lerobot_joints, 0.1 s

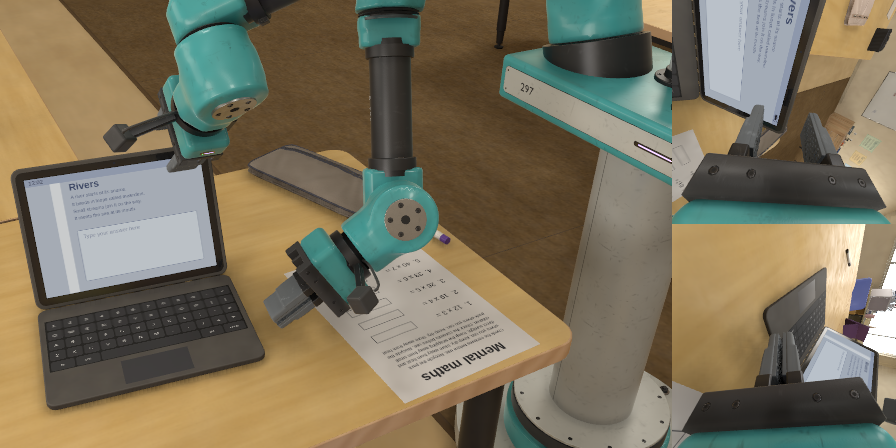R joints -17 80 90 -140 54 60, 746 91 689, 83 -12 -55, 54 -7 84, 3. L joints -16 72 50 31 50 -3, 799 -95 847, 9 -71 -70, -2 -70 71, 47. Camera 1057 784 1271, -42 -75 -52, -88 48 2
{"right_j1.pos": -16.8, "right_j2.pos": 80.4, "right_j3.pos": 90.4, "right_j4.pos": -139.7, "right_j5.pos": 54.3, "right_j6.pos": 60.4, "right_grip.pos": 3, "left_j1.pos": -15.6, "left_j2.pos": 72.2, "left_j3.pos": 49.8, "left_j4.pos": 30.9, "left_j5.pos": 49.6, "left_j6.pos": -3.0, "left_grip.pos": 50}

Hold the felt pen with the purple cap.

{"right_j1.pos": -16.0, "right_j2.pos": 74.8, "right_j3.pos": 99.8, "right_j4.pos": -140.1, "right_j5.pos": 52.4, "right_j6.pos": 58.6, "right_grip.pos": 16, "left_j1.pos": -14.0, "left_j2.pos": 67.9, "left_j3.pos": 56.9, "left_j4.pos": 26.8, "left_j5.pos": 51.3, "left_j6.pos": -10.6, "left_grip.pos": 50}
